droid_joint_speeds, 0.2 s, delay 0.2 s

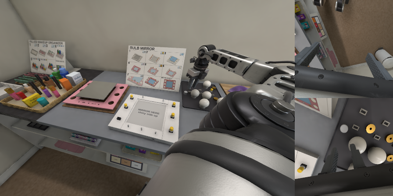R joints 101 109 -96 87 -94 89 2, 247 -642 91, 7 -3 -100, -41 -91 0, 30. L joints 146 48 -96 104 138 -113 65, 292 199 396, 0 0 -100, 0 100 0, 110. Torso joints 345. Base. Head -48 39. Camera 98 -63 429, 52 -57 -63, -74 -68 0

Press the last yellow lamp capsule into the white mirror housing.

[0.19, -0.10, -0.03, -0.90, -0.13, -0.01, -0.01, 0.73, 0.00, 0.00, 0.00, -0.01, 0.00, -0.01, 0.00, 0.00, -0.003, 0.000, 0.000, 0.00, 0.00, 0.00]
